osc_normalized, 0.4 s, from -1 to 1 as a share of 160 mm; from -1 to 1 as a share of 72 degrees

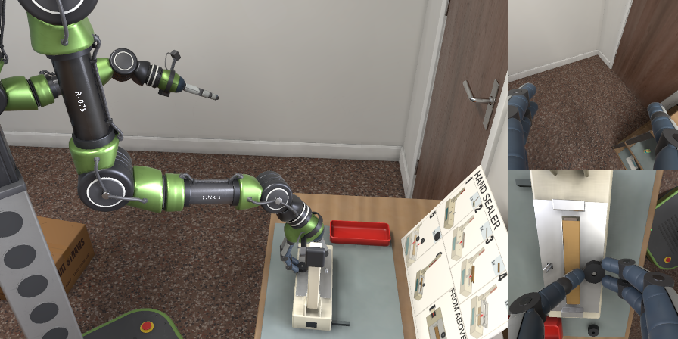R 442 -365 88, 0 -1 -100, -85 53 0, 19, tips 0 -19 145, 12 18 146, -12 17 146. L 470 206 301, 78 26 -57, 31 -95 0, 126, tips 0 75 145, 12 -74 147, -12 -74 147. Base. Camera -88 -1039 1010, 41 69 -60, 84 -54 -3

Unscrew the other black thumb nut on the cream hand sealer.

[0.000, -0.002, -0.006, -0.002, -0.003, -0.572, 0.65, 0.000, -0.008, 0.001, 0.000, 0.008, 0.001, 0.000, 0.008, 0.001, 0.000, 0.000, 0.000, 0.000, 0.000, 0.000, -1.00, 0.000, 0.000, 0.000, 0.000, 0.000, 0.000, 0.000, 0.000, 0.000, 0.000, 0.000, 0.000]
